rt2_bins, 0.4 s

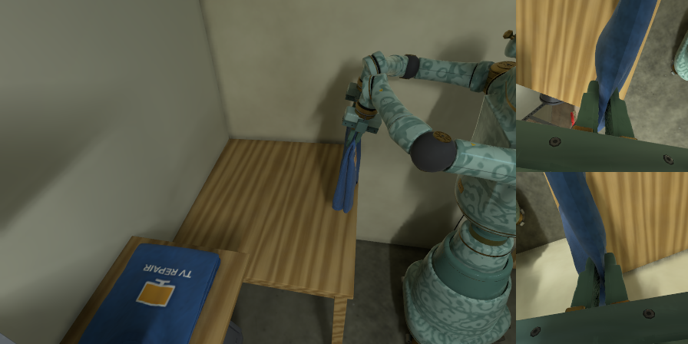R 522 -147 383, 25 -8 -96, 97 -1 25, 8. L 524 30 384, 26 0 -96, -96 0 -26, 9. Base. Camera 529 942 1042, 27 -72 -64, -96 -25 -12

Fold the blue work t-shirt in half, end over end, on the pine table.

0 128 128 128 128 128 128 238 128 128 128 128 128 128 238 153 140 128
